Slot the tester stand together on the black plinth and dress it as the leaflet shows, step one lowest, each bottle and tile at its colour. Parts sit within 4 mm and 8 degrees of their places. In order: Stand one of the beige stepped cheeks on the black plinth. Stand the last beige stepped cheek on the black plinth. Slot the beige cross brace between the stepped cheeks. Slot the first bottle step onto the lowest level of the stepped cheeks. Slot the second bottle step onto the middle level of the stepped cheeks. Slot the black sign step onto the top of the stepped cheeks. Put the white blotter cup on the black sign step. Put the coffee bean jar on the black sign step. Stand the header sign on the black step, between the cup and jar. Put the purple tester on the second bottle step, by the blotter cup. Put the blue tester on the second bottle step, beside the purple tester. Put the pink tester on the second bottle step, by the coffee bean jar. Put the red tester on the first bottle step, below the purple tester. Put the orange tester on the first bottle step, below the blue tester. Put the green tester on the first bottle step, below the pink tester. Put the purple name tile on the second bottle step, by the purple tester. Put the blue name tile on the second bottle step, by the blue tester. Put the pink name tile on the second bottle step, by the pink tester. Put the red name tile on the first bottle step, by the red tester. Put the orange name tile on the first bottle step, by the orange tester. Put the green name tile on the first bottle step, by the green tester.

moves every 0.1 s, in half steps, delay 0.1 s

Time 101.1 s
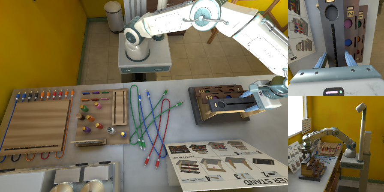C567 R620641303496600501493499600056e557570359

hold
R500502500500500500510
hold
R500502500
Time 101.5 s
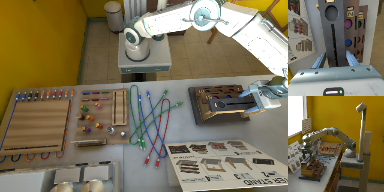C567 R621641303496600501493499600066e557570359

hold
hold
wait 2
R500480500
R496462499
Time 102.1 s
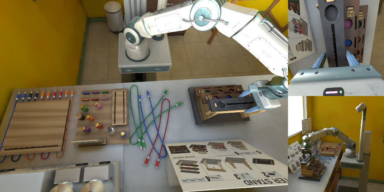C567 R620641303496600501493499600066e557570359

R470452496498492501500
R440456491498484501500
R410472489498476501500
R392488486497470503500
